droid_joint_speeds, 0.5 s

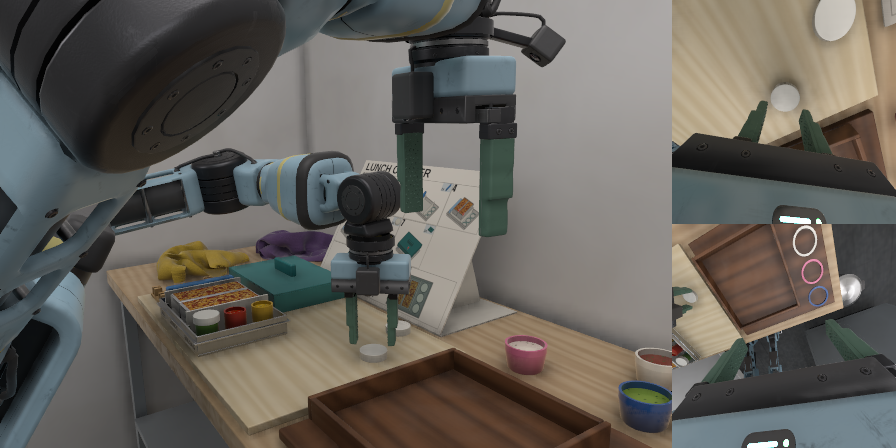R joints -3 137 57 87 128 -102 36, 481 -307 295, 0 0 -100, 0 -100 0, 110. L joints 130 6 -96 73 101 -88 122, 553 -9 52, 0 0 -100, 83 -56 0, 46. Torso joints 361. Base. Camera 214 -699 380, 38 90 -20, 92 -39 -3

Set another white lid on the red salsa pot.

[0.00, 0.00, 0.00, 0.00, 0.00, 0.00, 0.00, 0.00, -0.03, 0.04, -0.06, 0.01, -0.01, 0.07, -0.05, 0.52, 0.002, 0.000, 0.000, 0.000]
